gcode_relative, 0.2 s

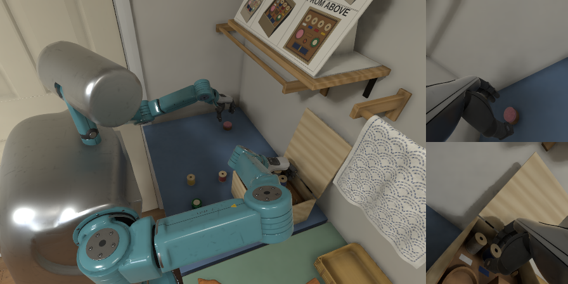R 651 -77 109, 34 -8 -94, 91 -21 35, 34, tips 15 22 124, 21 71 125, 4 72 125. L 651 346 108, 13 5 -99, -94 -32 -14, 61, tips 15 -9 124, 21 -85 125, 4 -85 125. Base. Camera 164 -501 807, 33 67 -67, 90 -43 2

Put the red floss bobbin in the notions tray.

T1 G91 G1 X0.0 Y0.1 Z0.9 A0.0 B0.0 C0.0 S34.5
T2 G91 G1 X0.0 Y0.0 Z0.0 A0.0 B0.0 C0.0 S61.9
